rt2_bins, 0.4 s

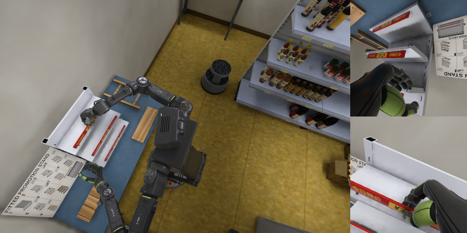R 565 80 411, 3 33 -94, 100 2 3, 1, tips 15 40 124, 24 55 125, 5 55 125, -10 43 55, -22 41 50. L 460 341 355, 98 4 19, -17 67 72, 36, tips 15 -21 124, 21 -72 125, 4 -72 125, -12 -73 121, -27 -74 109. Base. Camera -3 243 1394, 8 -40 -91, -93 -37 8

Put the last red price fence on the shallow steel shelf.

0 128 127 120 128 128 128 255 128 128 128 128 128 128 128 128 128 128 128 128 128 128 128 128 128 128 128 128 128 159 128 128 128 128 128 128 128 128 128 128 128 128 128 128 128 128 128 128
